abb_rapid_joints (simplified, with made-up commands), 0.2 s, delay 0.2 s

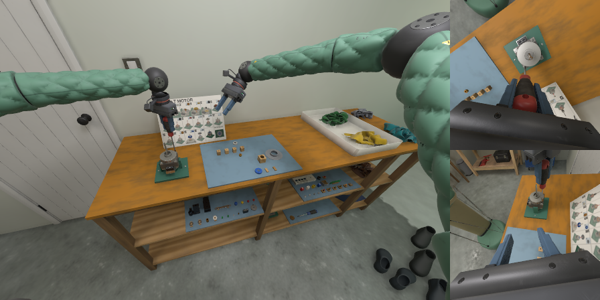R joints 114 19 -121 78 -15 73 85, 819 75 1161, -46 55 -70, 77 64 0, 50. L joints 109 57 -106 108 99 -86 -154, 744 318 1099, 0 0 -100, 40 91 0, 33. Torso joints 691. Camera 151 10 1461, 77 6 -63, 7 -100 0
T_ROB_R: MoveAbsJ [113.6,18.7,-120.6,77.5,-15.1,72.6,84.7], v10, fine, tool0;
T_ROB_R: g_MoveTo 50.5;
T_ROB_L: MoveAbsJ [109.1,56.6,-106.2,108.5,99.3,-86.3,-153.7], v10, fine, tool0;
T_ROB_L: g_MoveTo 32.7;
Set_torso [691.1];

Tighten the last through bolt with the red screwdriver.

T_ROB_R: MoveAbsJ [113.7,18.8,-120.6,77.6,-15.1,72.6,84.8], v10, fine, tool0;
T_ROB_L: MoveAbsJ [111.2,56.3,-108.3,108.4,100.4,-85.5,-114.0], v50, fine, tool0;
T_ROB_L: g_MoveTo 18.4;
